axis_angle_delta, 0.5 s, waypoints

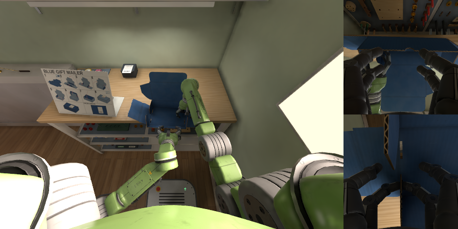R 552 -92 891, 0 0 -100, 5 100 0, 64, tips 18 -40 146, 18 40 146, -18 7 139, -18 -7 139. L 402 13 949, 78 -3 -62, 4 100 0, 63, tips 18 40 147, 18 -40 146, -18 -40 146, -18 40 147. Base. Head 0 55. Camera 103 1 1538, 57 0 -82, 0 -100 0

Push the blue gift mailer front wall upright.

right position: 0.1 0.0 -0.1; rotation: -0.42 -0.89 0.20 0.1; gripper: 6.4; thumb: 0.0 0.0 0.0; index: 0.0 0.0 0.0; middle: 0.0 -1.1 -0.6; ring: 0.0 1.1 -0.6
left position: 0.8 -1.9 -5.8; rotation: -0.12 -0.97 -0.20 1.3; gripper: 6.3; thumb: 0.1 0.0 0.0; index: 0.0 0.0 0.0; middle: 0.0 0.0 0.0; ring: 0.0 0.0 0.0
base: 0.0 0.0 0.0
